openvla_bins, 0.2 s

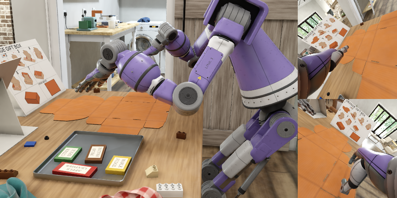R -18 -112 1577, 1 96 28, -99 -3 15, 34, tips 16 12 114, 16 78 110, 6 43 74, -10 40 66. L -186 7 1254, -6 97 24, 68 21 -70, 28, tips 57 -104 74, 27 -140 101, 5 -153 102, -18 -145 97. Base. Camera 1248, 1 -96 -29

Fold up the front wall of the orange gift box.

131 144 103 129 127 132 76 129 129 128 128 128 127 128 128 128 128 128 128 120 141 127 123 175 146 74 128 128 128 128 128 128 128 128 128 128 128 128 128 128 128
